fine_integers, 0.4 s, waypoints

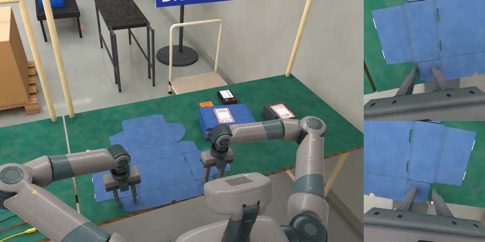R 499 -123 14, 0 6 -100, 8 -100 -6, 52. L 472 243 14, 1 -5 -100, 7 -100 5, 52. Base. Camera -318 268 1077, 74 -22 -64, -25 -97 4
49869,-12276,1403,-30835,-1169,-45,5175,47206,24304,1393,30867,1151,63,5182,0,0,0

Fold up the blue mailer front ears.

49643,-10769,1403,-30588,-1271,88,4990,47238,22848,1393,30693,1089,19,5012,-34,71,1
